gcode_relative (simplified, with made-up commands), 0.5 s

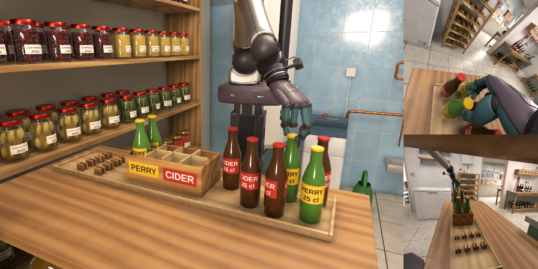R 627 241 199, 0 0 -100, 67 74 0, 32, tips 16 23 124, 24 70 125, 6 70 125, -10 40 66, -21 39 60. Camera 1387 251 410, -91 -31 -28, -32 95 0

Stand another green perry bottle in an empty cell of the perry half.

G91 G1 X-0.2 Y-0.8 Z-7.7 A0.0 B0.0 C0.0 S20.9
M100 (thumb) -0.8 1.1 0.1
M100 (index) 0.0 -7.4 0.0
M100 (middle) -0.1 -6.1 0.1
